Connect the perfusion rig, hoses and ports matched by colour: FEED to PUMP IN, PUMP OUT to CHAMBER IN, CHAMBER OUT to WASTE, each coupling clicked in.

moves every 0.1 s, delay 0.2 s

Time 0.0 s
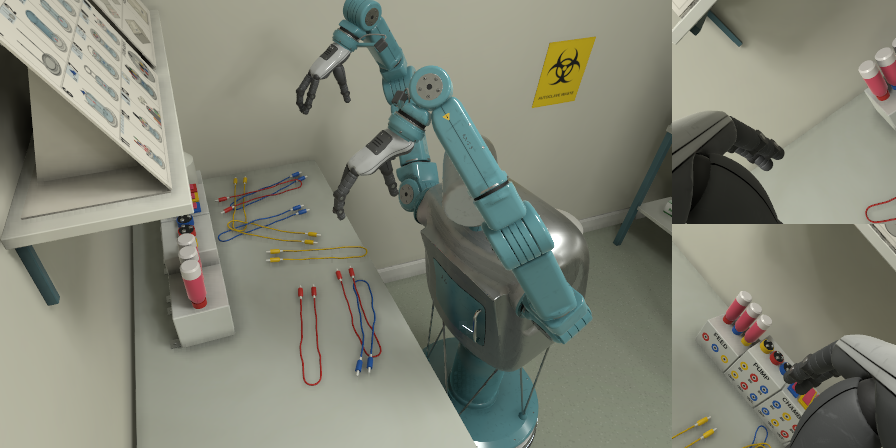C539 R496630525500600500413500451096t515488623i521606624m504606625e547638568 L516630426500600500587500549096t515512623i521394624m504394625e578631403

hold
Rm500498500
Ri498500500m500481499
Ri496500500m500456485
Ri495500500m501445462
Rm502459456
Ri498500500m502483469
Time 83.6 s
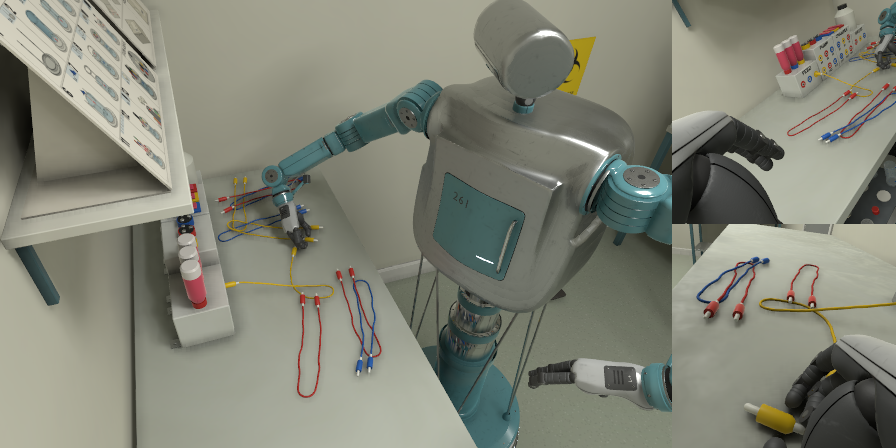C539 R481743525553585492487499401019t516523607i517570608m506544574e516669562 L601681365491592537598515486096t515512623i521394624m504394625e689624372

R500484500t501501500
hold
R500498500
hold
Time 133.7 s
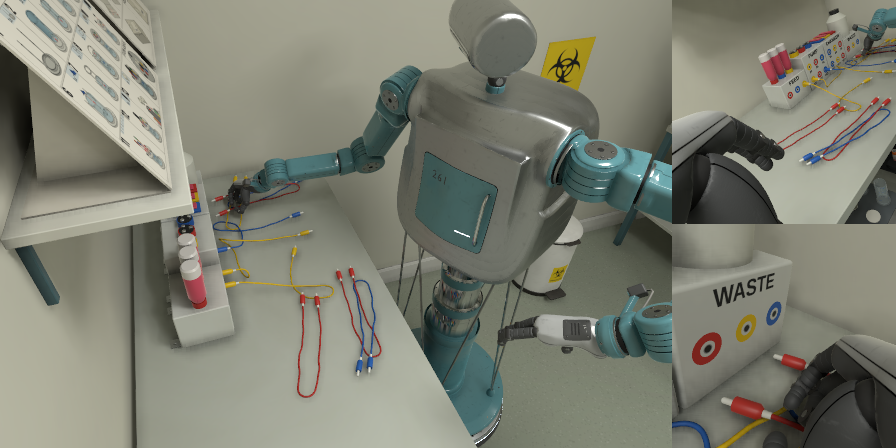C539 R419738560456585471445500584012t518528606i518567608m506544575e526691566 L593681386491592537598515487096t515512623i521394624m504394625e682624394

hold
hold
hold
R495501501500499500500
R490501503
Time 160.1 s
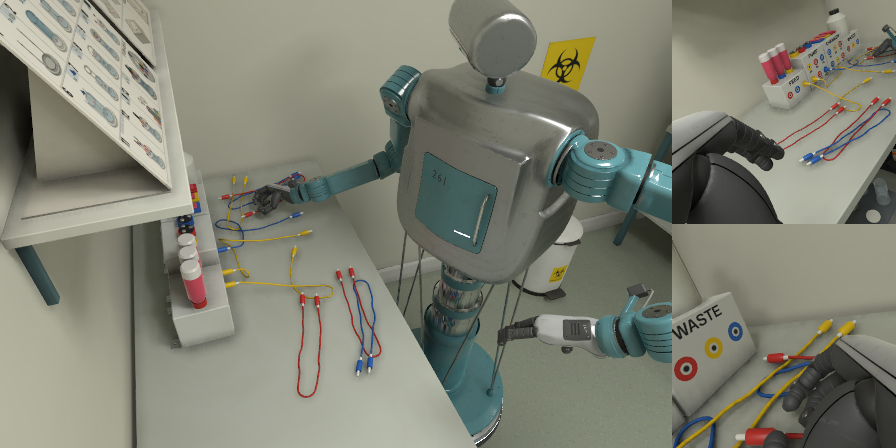C539 R437737558425551459452500588011t517529606i518566607m506543574e551691570 L593681386491592537598515487096t515512623i521394624m504394625e682624394

R495501502515493473500e452462547
R496501500515493475500e452465535
R498501500511495481500e464475519
R499500500506498490500
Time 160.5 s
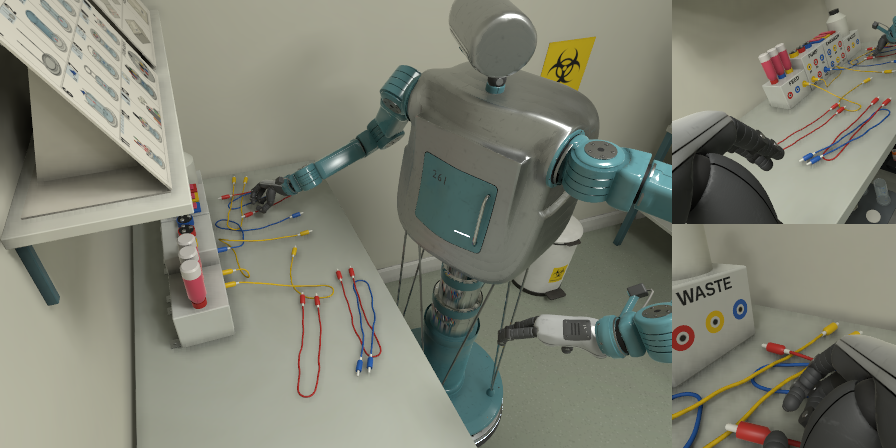C539 R436737559445576465446499584011t517529606i518566607m506543574e540681584 L593681386491592537598515487096t515512623i521394624m504394625e682624394

R500499500502499496500
hold
hold
hold
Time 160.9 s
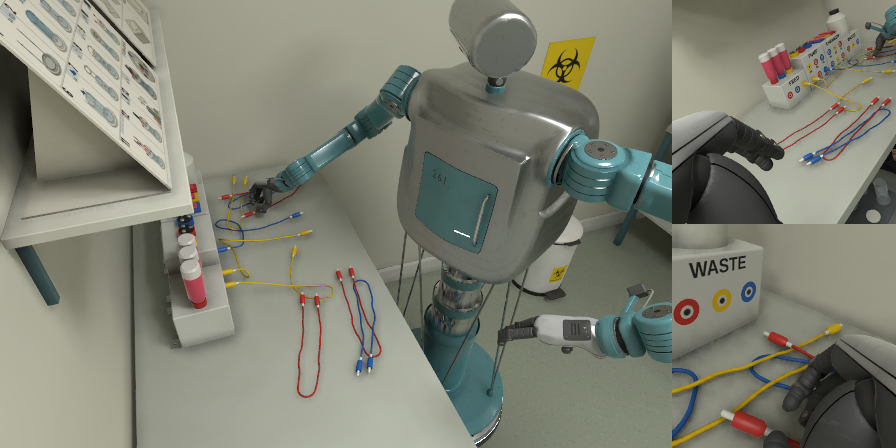C539 R436738559457585470443500582011t517529606i518566607m506543574e530674589 L593681386491592537598515487096t515512623i521394624m504394625e682624394

R495505498500499500500
R491511496500497500500
R490513494
R492513494
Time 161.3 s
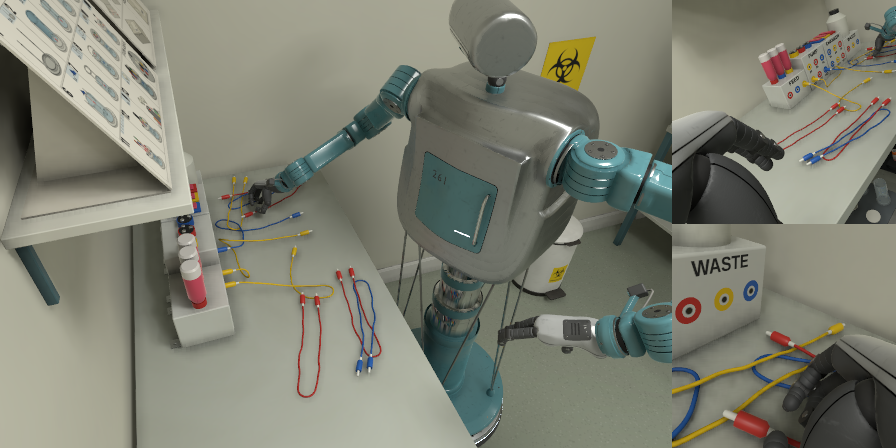C539 R435739559457585469442500582011t517529606i518566607m506543574e530675588 L593681386491592537598515487096t515512623i521394624m504394625e682624394

R495509496
R497506498
R498503499
hold
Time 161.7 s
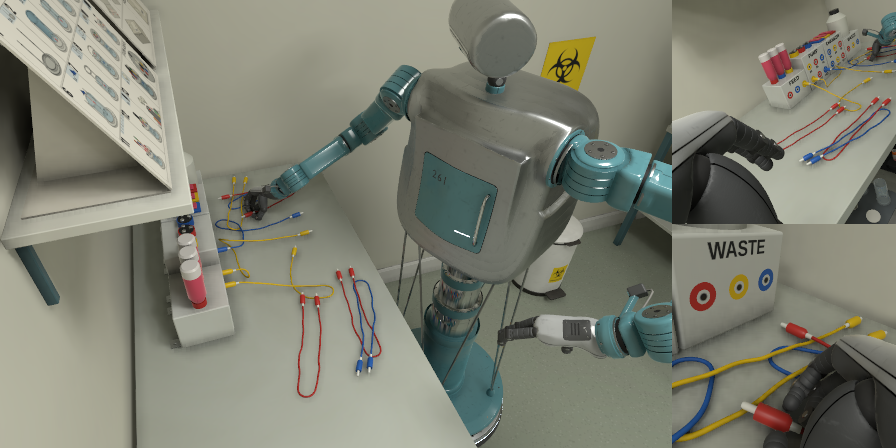C539 R432744556457585469441500581011t517529606i518566607m506543574e526678584 L593681386491592537598515487096t515512623i521394624m504394625e682624394

hold
Rt500501500i500499500
R500501499t500504500i500496500
hold
Rt500504500i500496500
Ri501496500
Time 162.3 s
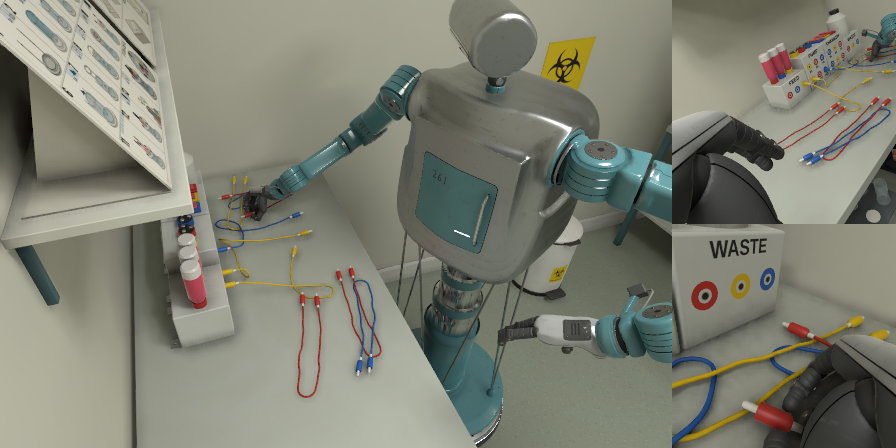C539 R431744556457585469441500581007t518531606i518564607m506543574e526678584 L593681386491592537598515487096t515512623i521394624m504394625e682624394

Ri501496500
Rt500499501i501496501
R500500500t500500499i500498499
R500495500t500506497i500494497m500500497
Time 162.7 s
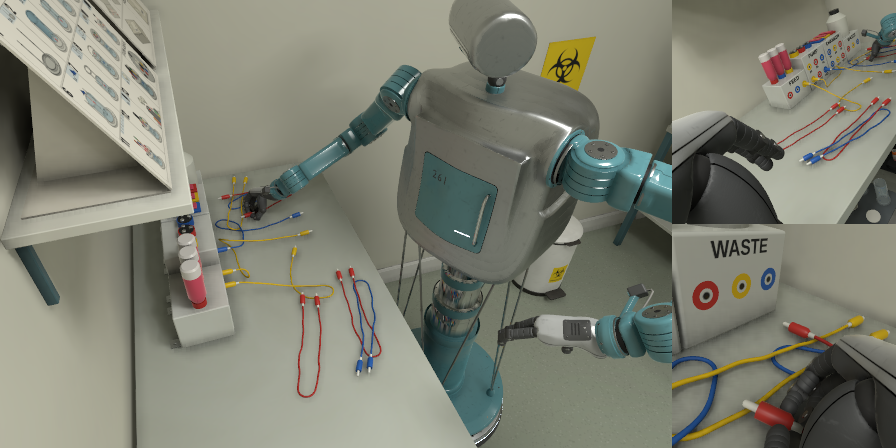C539 R431744556457585469441500581003t518533606i519560608m506543574e526678584 L593681386491592537598515487096t515512623i521394624m504394625e682624394

R500489500t501511495i502490494e498493507
R500482500t500508497i501493497m500500497
R500481500t500504499i500496499m500500497
R500487500i500496498m500500497
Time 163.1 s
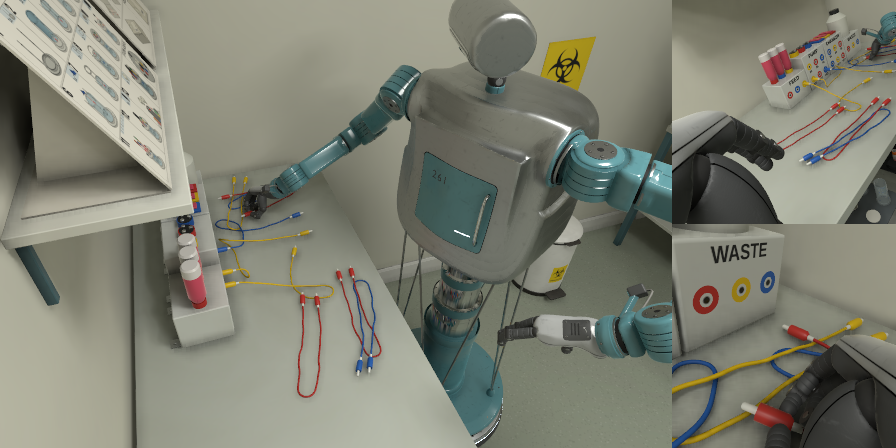C539 R431741556458585469441500581001t518534605i519558607m506543572e526676586 L593681386491592537598515487096t515512623i521394624m504394625e682624394

Rm500500497
Rm500500497
hold
Rm500500497
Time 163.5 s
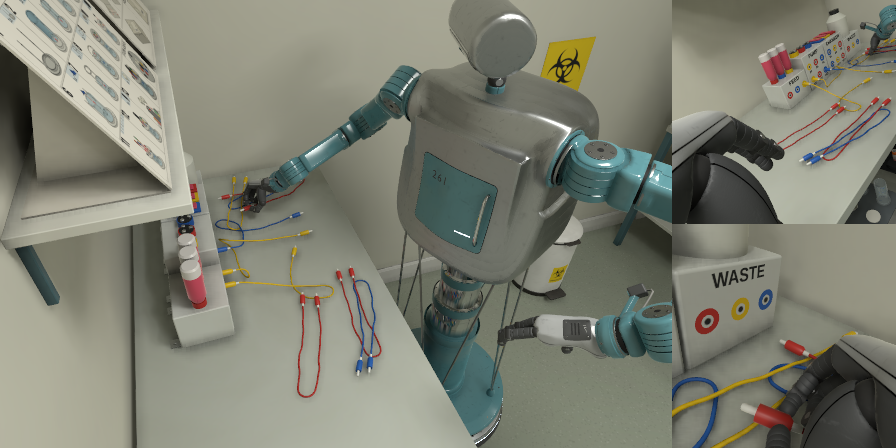C539 R432737556457585469441500581002t517534606i518558607m506543568e526674588 L593681386491592537598515487096t515512623i521394624m504394625e682624394

R500498495t501507496i501494497
R501494486500502500500t501508495i501493496m500501498
R503487471500504499500t501509496i501492496m500501498
R505480455500507498500e487514480
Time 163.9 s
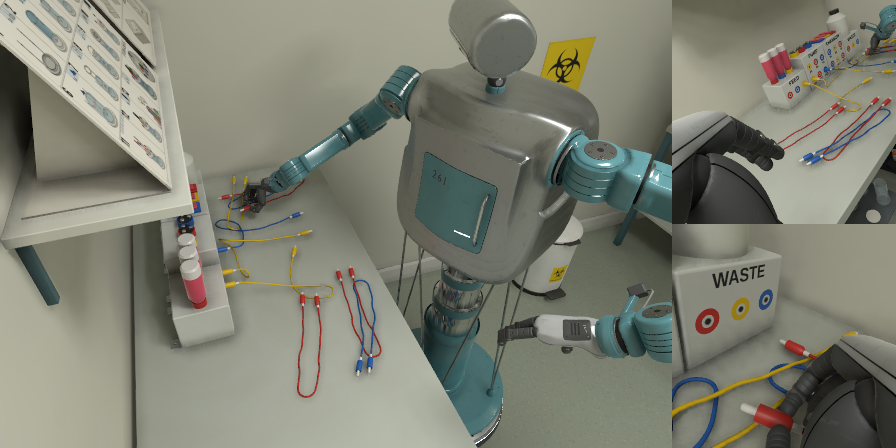C539 R432736555457585469441500581001t517534606i518558607m506543565e526675587 L593681386491592537598515487096t515512623i521394624m504394625e682624394

R506477443500508498500m500501499e481519470
R506479437500509498500t502510496i502491496e478524459
R507486435499509497500t502509496m500501499e478527448
R507494434499509497500e480525440
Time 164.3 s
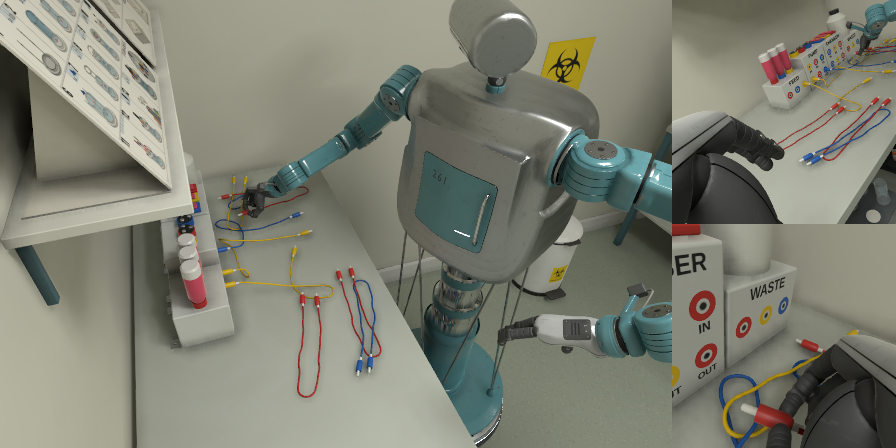C539 R434728535456586473450501586002t517535606i518558607m506545563e519683575 L593681386491592537598515487096t515512623i521394624m504394625e682624394

R505503435499509497500e484521436
R502509439499509498500t501509496e486515436
R497513450499508498500e488508444
R490516466499507498500e489501457
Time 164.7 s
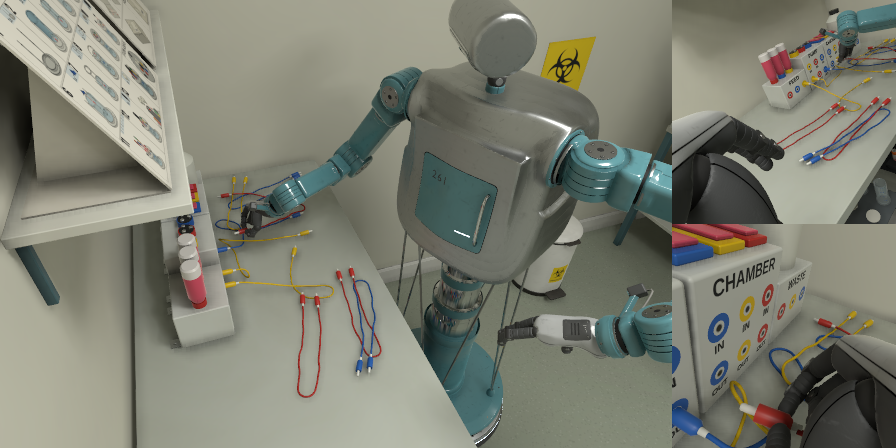C539 R436726512456587477460504592002t518535606i519558608m506545562e513691555 L593681386491593537598515487096t515512623i521394624m504394625e682624394

R487517481499505499500
R488514491t502510495i501491495
R492509497t502512494i502489494
R496503499500500500500t501511494i501490494
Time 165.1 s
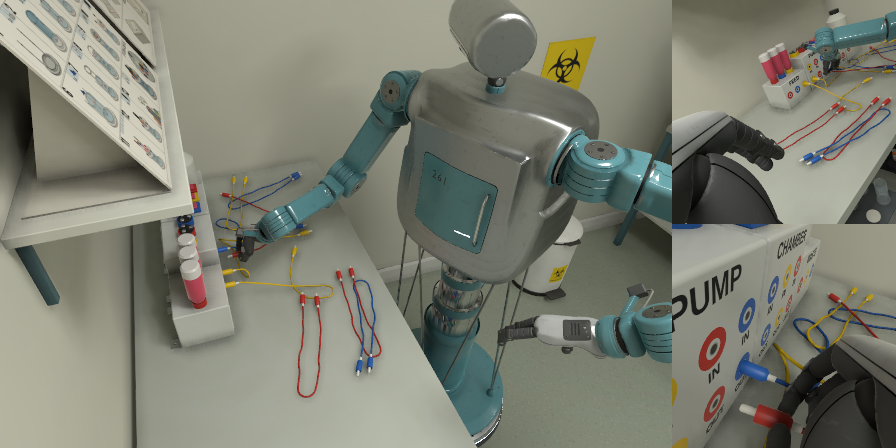C539 R433733495456588481470506595002t517535606i519558608m506545562e508692535 L593681386491592537598515487096t515512623i521394624m504394625e682624394

Rt501509495i499492495
hold
R500500501
hold
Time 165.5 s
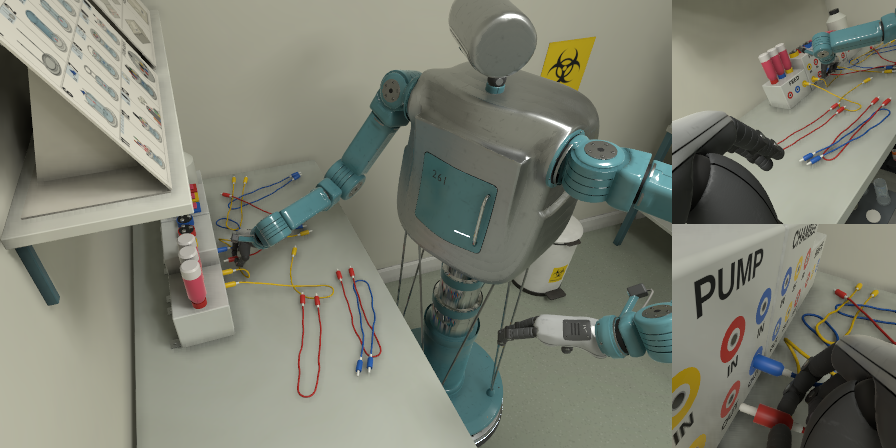C539 R431735495456588481471506595002t517535606i518557607m506545562e508692534 L593681386491592537598515487096t515512623i521394624m504394625e682624394

hold
hold
R500500501
hold
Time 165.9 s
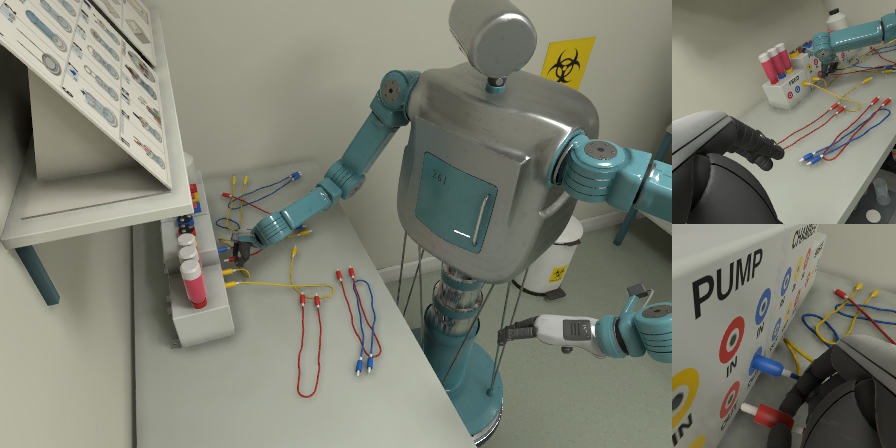C539 R431735495456588481471506595002t517535606i518558607m506545562e508692534 L593681386491592537598515487096t515512623i521394624m504394625e682624394

hold
hold
R496500499500502499500
R493500498501503498500
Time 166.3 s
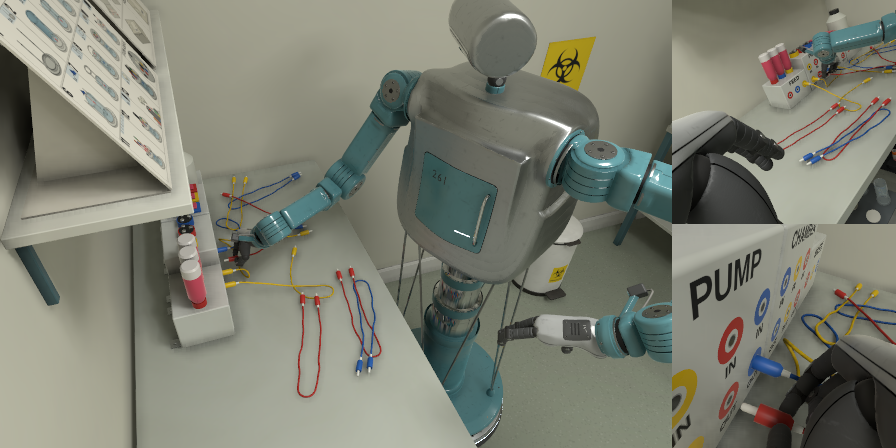C539 R431735495456588481471506595002t517535606i518558607m506545562e508692534 L593681386491592537598515487096t515512623i521394624m504394625e682624394

R492500497501502498500
R494500497
R494500497
R495500498
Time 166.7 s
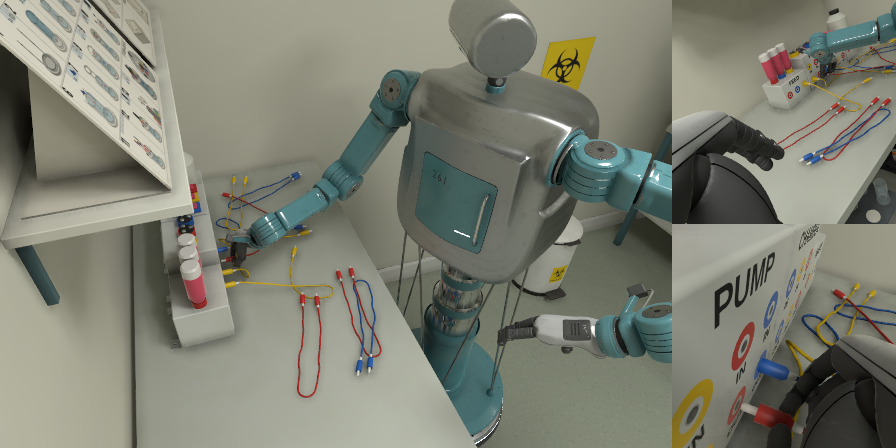C539 R429735494458589483473505596002t517535606i518558607m506545562e505690531 L593681386491592537598515487096t515512623i521394624m504394625e682624394

R496499498
R497499499t503511495i502490495
Rt503513494i502488494
Rt504514492i503487492
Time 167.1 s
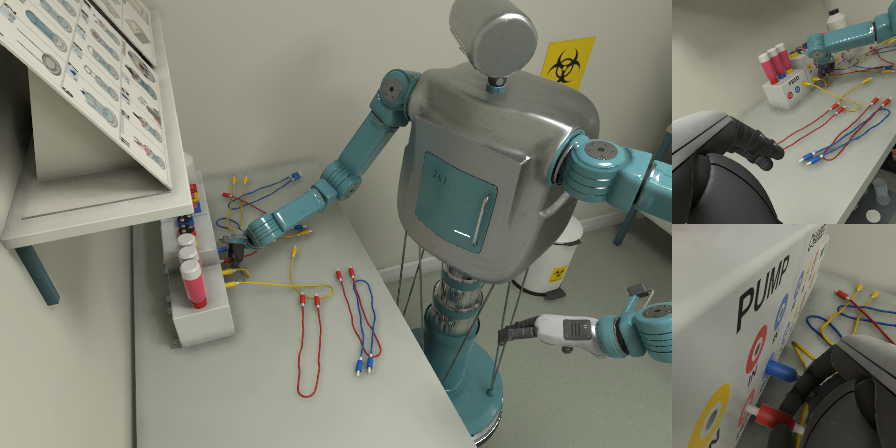C539 R427735494458589483473505596002t516535606i518558607m506545562e505690530 L593681386491592537598515487096t515512623i521394624m504394625e682624394

Rt504516491i503485491
R496499498t505524484i505478484m500500501
R494499497500500499500t506528480i506475480
R492498495i506474480
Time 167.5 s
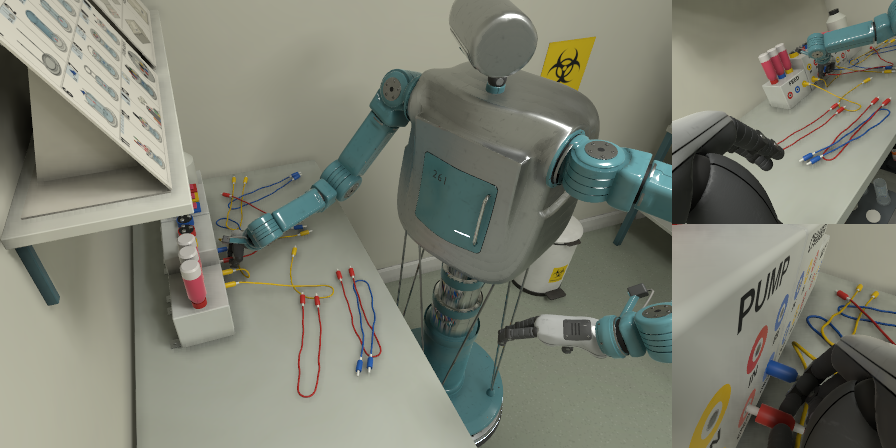C539 R427735494458589483473505596001t516535606i519558607m506545562e505690530 L593681386491592537598515487096t515512623i521394624m504394625e682624394

R492498496t506528479
R490497495i507474479
R488496494
R487496494
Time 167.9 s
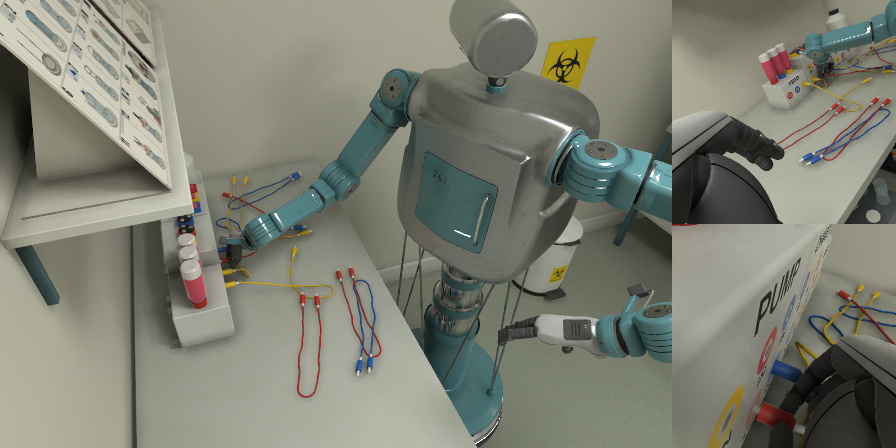C539 R426735493459590484474505596000t516536605i518558608m506545563e504689528 L593681386491592537598515487096t515512623i521394624m504394625e682624394

R487497494
R488497495
hold
R491498496
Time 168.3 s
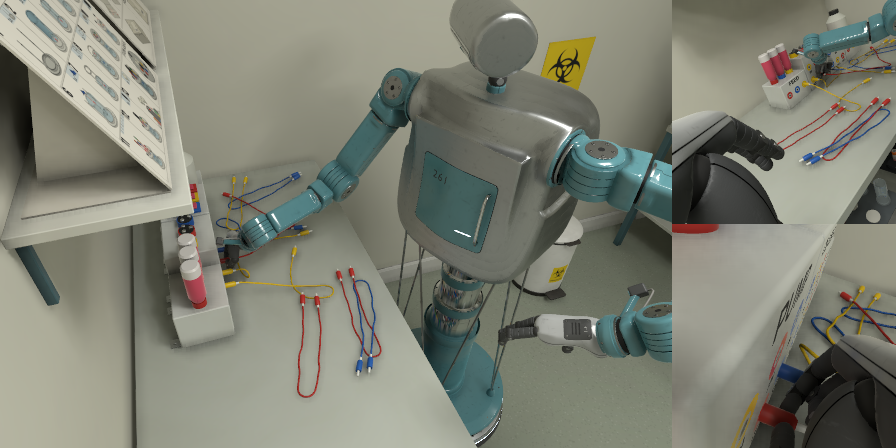C539 R425734492460590484474505596000t515537605i518559608m506545563e502688526 L594681386491592537598515487096t515512623i521394624m504394625e682624394

R495499499
R498500500
R500501501
R500501501
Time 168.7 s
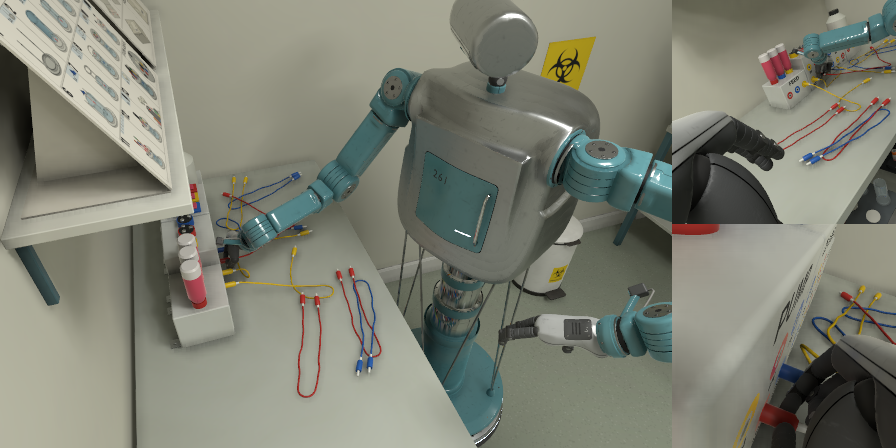C539 R425734492459590484474506596000t515537605i518558608m506545563e503689527 L593681386491592537598515487096t515512623i521394624m504394625e682624394

hold
hold
R498501500t503515491i503484491
R497501500t499500500i500499500
Rt500499500i500501500
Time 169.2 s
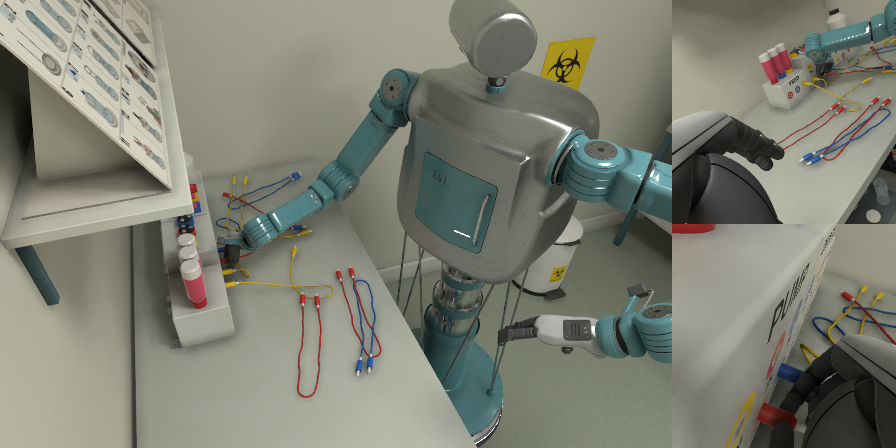C539 R425734493459590483473506596000t516537605i518558608m506545563e503689527 L593681386491592537598515487096t515512623i521394624m504394625e682624394

R499501500t500499500i499502500
R503498502t501498500i500502500
R509494504501499499500t501497500i500502500
R516487506502495496500t501493500i499506500m500499504
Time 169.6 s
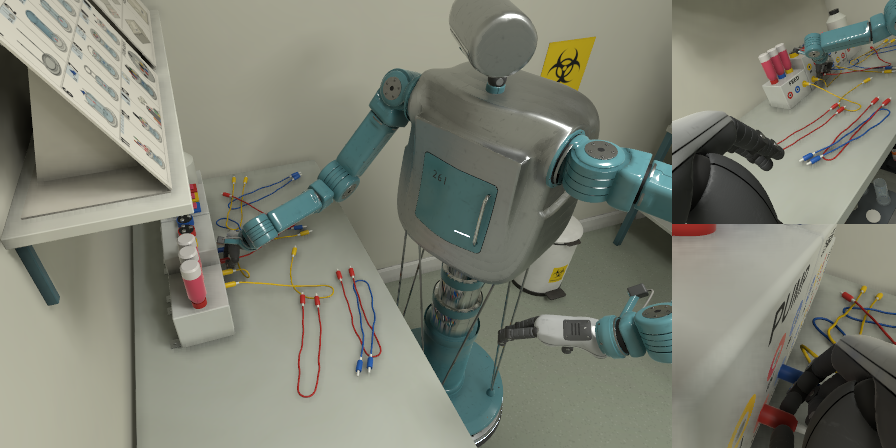C539 R425734493459590483473506596004t515534606i518561608m506545563e504689528 L593681386491592537598515487096t515512623i521394624m504394625e682624394

R522483508503489491500i499505499m500500506e503502524
R528484510507481485500t501497501m500500506e500499531
R534489513511473480500m500500506
R540494515515469478500m500499505
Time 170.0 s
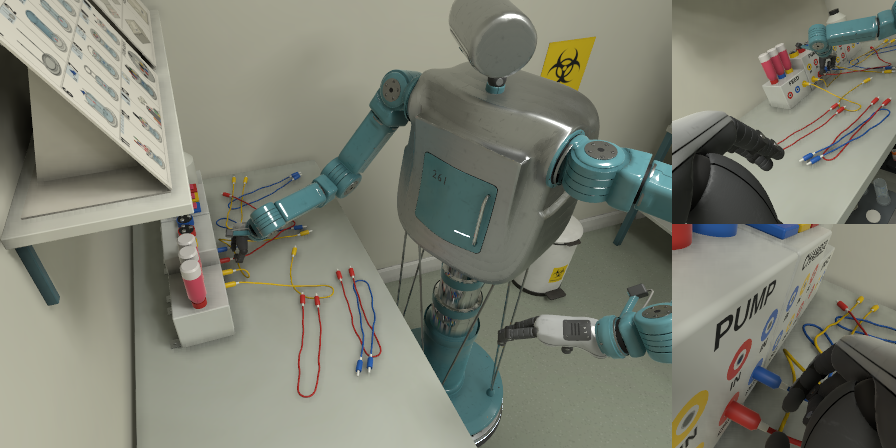C539 R434728496472595483459504591013t516528606i517566607m506545569e505690537 L593681386491592537598515487096t515512623i521394624m504394625e682624394

R543498517518468479500t501500500
R544503517520468481500
R542506516521468483500m500500501e504496522
R537507514521471486500e525512505
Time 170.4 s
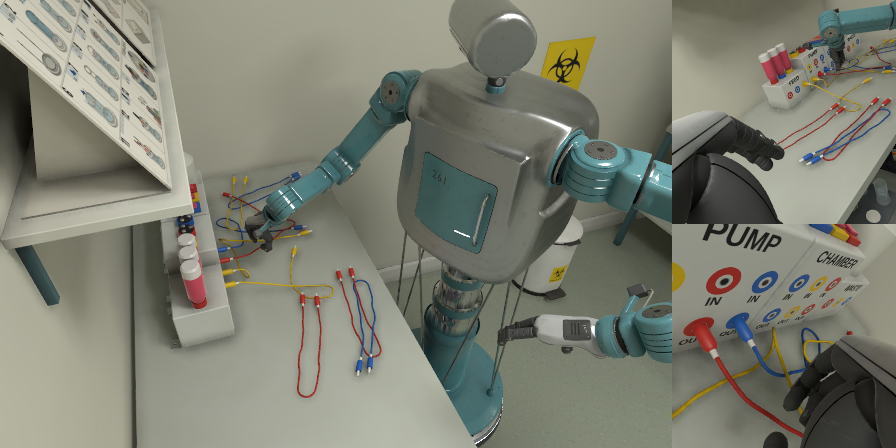C539 R451727503501600499428502569012t517528607i517566607m506544573e505689547 L593681386491592537598515487096t515512623i521394624m504394625e682624394

R532508512520475490500e536520496
R529511512519478492500e533516498
R523515511519478495500e519506506
R516518510517480496500e509500510
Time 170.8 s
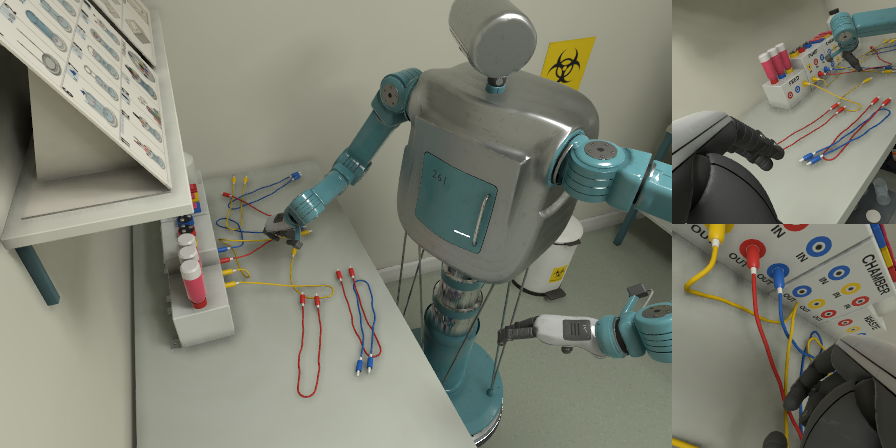C539 R467730511512593535405501532012t518528606i517566607m506544574e516693552 L593681386491592537598515487096t515512623i521394624m504394625e682624394

R509517508511487498500e503498508
R503513505505494499500
R500507502502498500500
hold
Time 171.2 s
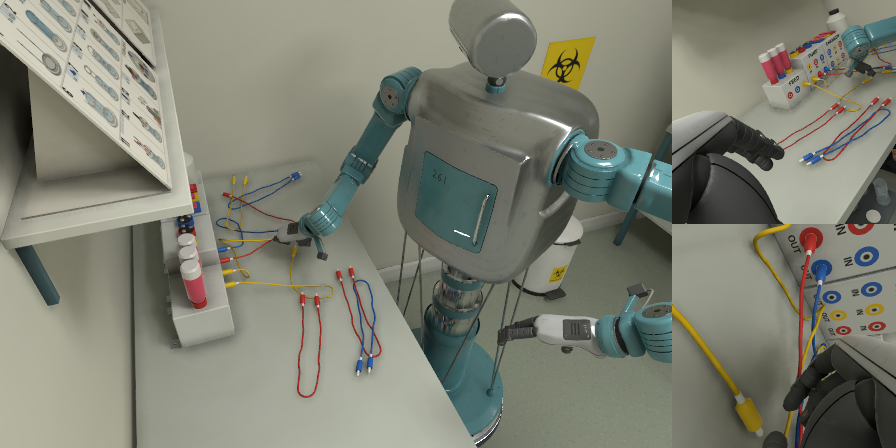C539 R472737515506585552401500512012t518528606i517566607m506544574e519693555 L593681386491592537598515487096t515512623i521394624m504394625e682624394

hold
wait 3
R500500499
hold
hold
